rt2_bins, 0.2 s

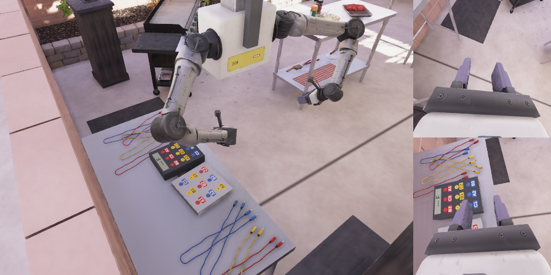R 126 -217 230, -84 2 -54, 2 100 0, 44. L 195 333 264, -79 -22 -58, -25 97 -2, 44. Base. Camera 996 -765 1163, -63 37 -68, 53 85 -2

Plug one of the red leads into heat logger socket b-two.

0 116 141 105 128 140 129 136 114 149 100 126 140 131 136 128 128 128
